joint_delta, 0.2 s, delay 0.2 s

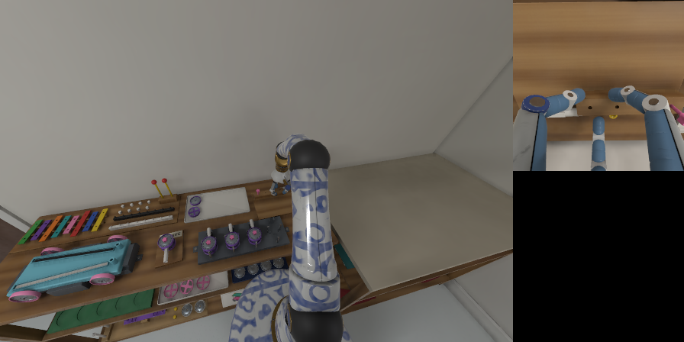R joints 13 42 1 85 1 53 -74, 581 -112 823, 0 2 -100, 49 87 1, 43, tips 0 -29 145, 24 10 144, -28 17 146. Torso joints 454. Base. Camera 22 132 1486, 73 -17 -66, -22 -98 0

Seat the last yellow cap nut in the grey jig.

R468574490329492663550507t500498501i504505502m500500500 B500500500
